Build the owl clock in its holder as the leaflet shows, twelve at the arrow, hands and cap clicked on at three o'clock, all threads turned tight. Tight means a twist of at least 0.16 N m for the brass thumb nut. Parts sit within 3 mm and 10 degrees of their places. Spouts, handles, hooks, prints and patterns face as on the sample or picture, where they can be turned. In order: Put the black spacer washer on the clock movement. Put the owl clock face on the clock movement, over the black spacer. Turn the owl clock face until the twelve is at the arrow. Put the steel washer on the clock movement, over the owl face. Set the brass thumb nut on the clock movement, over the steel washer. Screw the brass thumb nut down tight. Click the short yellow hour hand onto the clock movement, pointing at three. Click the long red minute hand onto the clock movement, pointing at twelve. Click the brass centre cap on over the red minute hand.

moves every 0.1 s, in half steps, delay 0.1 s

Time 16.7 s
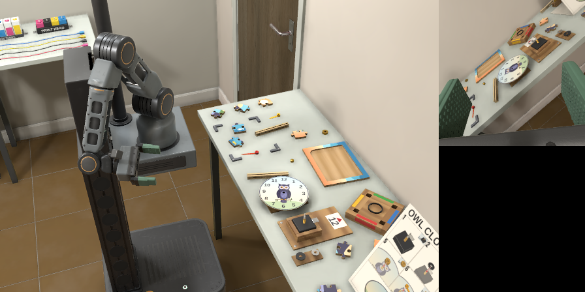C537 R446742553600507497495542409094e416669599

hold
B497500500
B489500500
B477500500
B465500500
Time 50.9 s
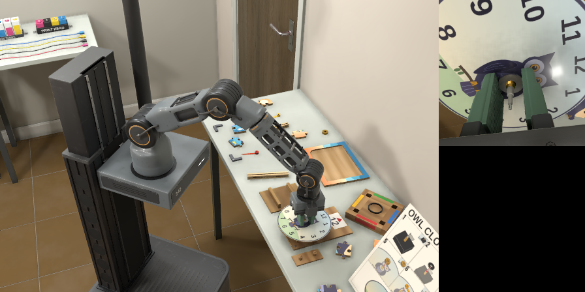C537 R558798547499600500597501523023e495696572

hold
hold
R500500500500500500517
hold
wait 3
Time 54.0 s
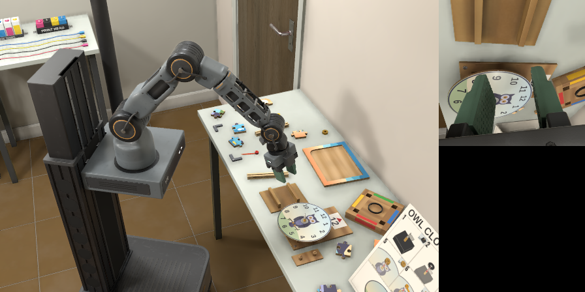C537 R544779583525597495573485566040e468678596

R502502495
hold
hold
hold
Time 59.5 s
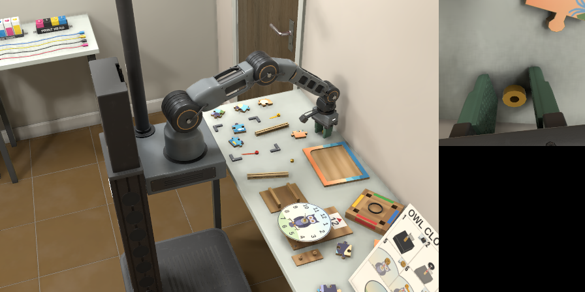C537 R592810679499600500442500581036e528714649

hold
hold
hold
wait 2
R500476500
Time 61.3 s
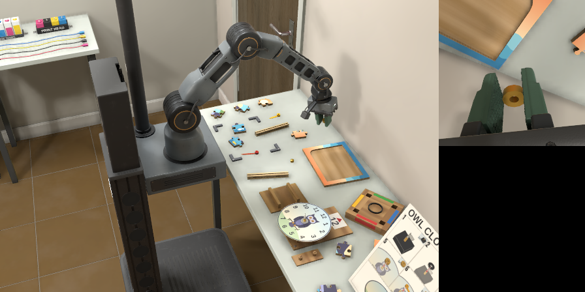C537 R586777651518598504416513553022e512680632

R482492406491466482500
R481494404487466484500
R478494399485466488500
R478496394481466490500
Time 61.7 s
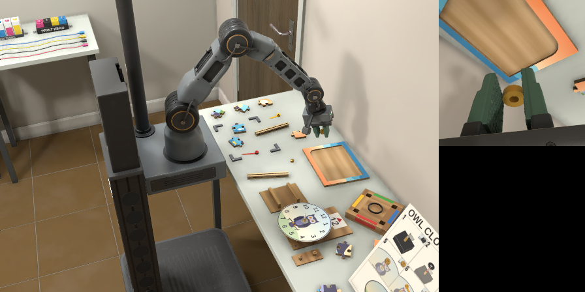C537 R582776631528596503408526529022e505673623

R477496392480466492500
R476500391481466499500
R475502389480466504500
R473506390480466509500
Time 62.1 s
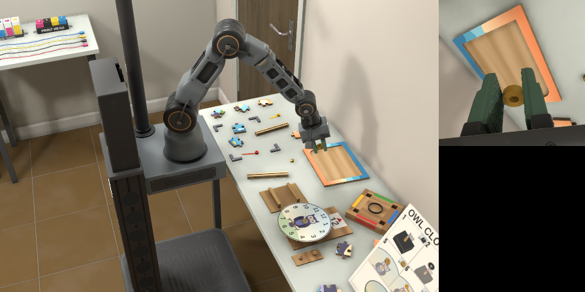C537 R577776609531595498405531502022e500669615

R471510391481466512500
R471514391484468517500
R472516392487468518500
R473516394491466521500
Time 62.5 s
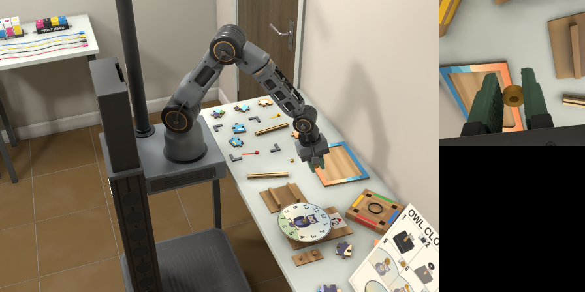C537 R571778586523597494405521475022e500670607

R472518395495466521500
R473520397498466522500
R473520399499466519500
R476518408500468518500
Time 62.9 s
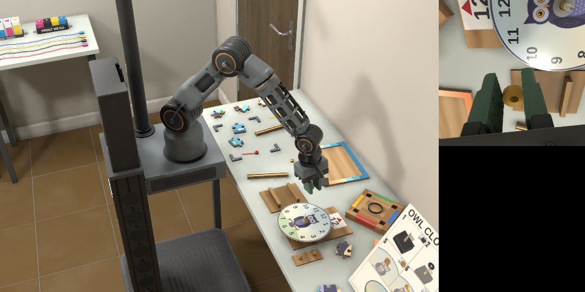C537 R565782564510599496412507452022e503674596

R478516419503470514500
R482514432504476512500
R485512447505482509500
R491508471503488505500
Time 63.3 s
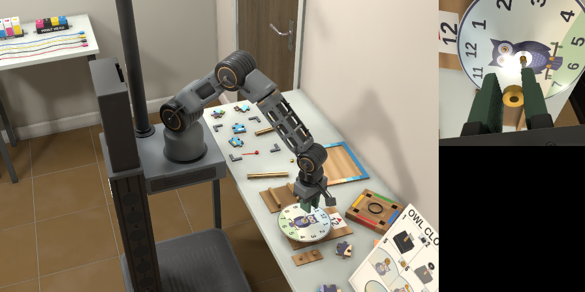C537 R560785547500600500424501435022e505682585

R497502490
hold
hold
hold
hold
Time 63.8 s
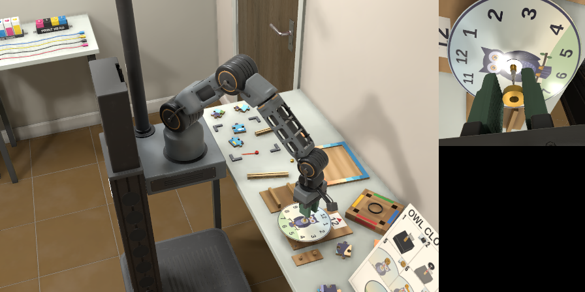C537 R559786546500600501426500433022e506683584

R502512499
R502526499
R502534499
R500532500
R500528500
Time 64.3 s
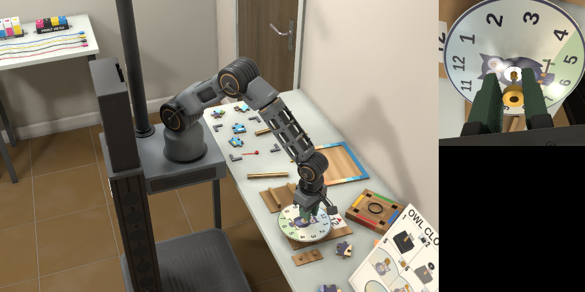C537 R560791545500600501426500433022e508686582

R500524500
R500520500
R500516500
R500510500
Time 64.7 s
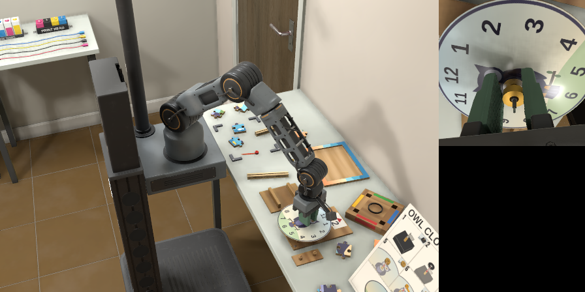C537 R560795545500600501426500433022e509688581

hold
hold
R500502500500500500510
R500502500500500500508
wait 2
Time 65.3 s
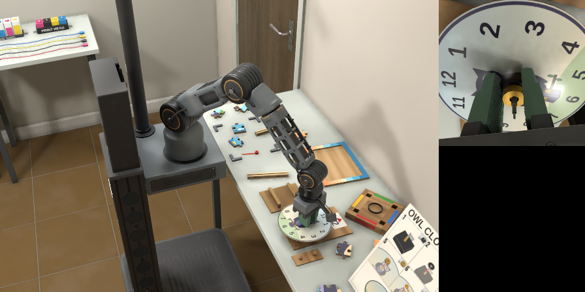C537 R560796545499600501426500433022e510688581

hold
hold
R496496502
R493492508
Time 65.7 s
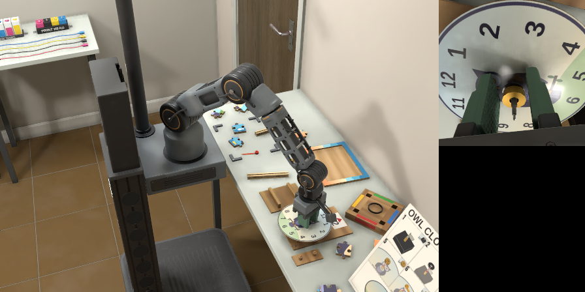C537 R560797545499600501426500433030e510689581

R490494512
R490500512
R495504507
hold
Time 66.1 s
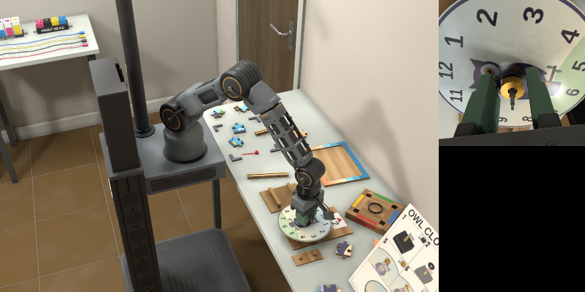C537 R558796548499600501426500433030e509687582

hold
hold
R499500498500504500487
R500500500500514500500
R500500500500550500500
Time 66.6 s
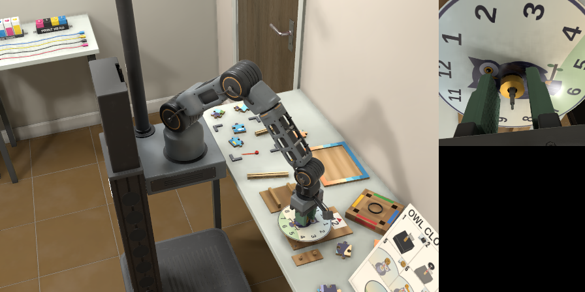C537 R558796548499600501425500434030e509687582

R500500500500590500500
R500500500500610500500
R500500500500614500500
R500500500500614500500
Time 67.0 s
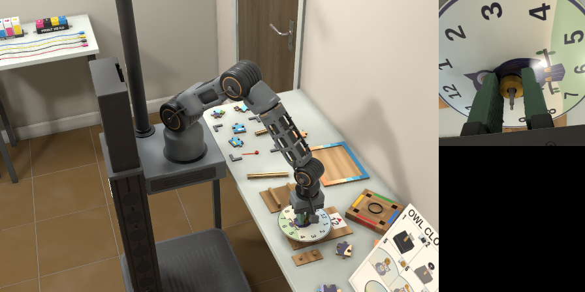C537 R558796548500600501402500482023e509687582

R500500500500614500500
R500500500500612500500
R500500500500612500500
R500500500500614500500
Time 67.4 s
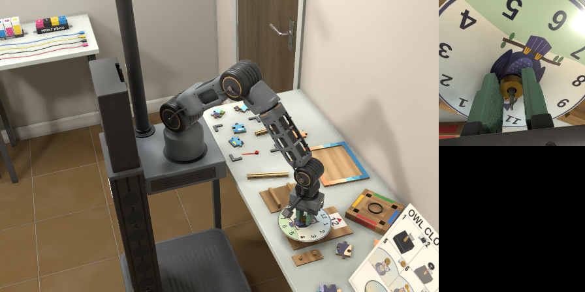C537 R558796548500600500426500567023e509686582

R500500500500610500500
R500500500500584500500
R500500500500554500500
R500500500500540500500
